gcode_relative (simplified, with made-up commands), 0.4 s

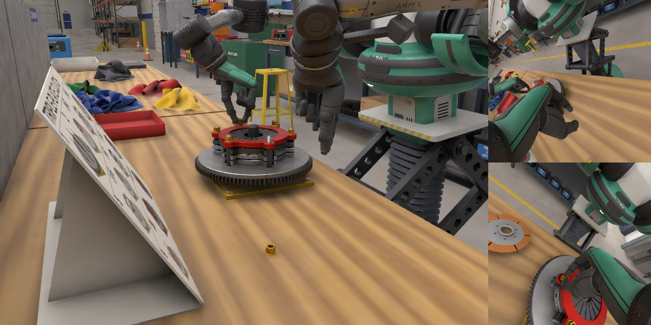R 448 -80 121, -1 3 -100, -100 8 1, 1, tips 17 35 124, 17 58 126, 6 45 63, -10 43 56, -22 42 51. L 447 288 160, 0 0 -100, 63 78 0, 9, tips 15 -29 125, 15 -64 125, 6 -43 75, -10 -40 66, -21 -39 60. Base. Camera 796 821 342, -35 -88 -32, -93 37 -1

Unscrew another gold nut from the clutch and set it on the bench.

T1 G91 G1 X-1.9 Y-0.1 Z0.6 A0.3 B-0.2 C35.2 S0.4
T2 G91 G1 X0.0 Y0.0 Z0.0 A0.0 B0.0 C0.0 S9.1
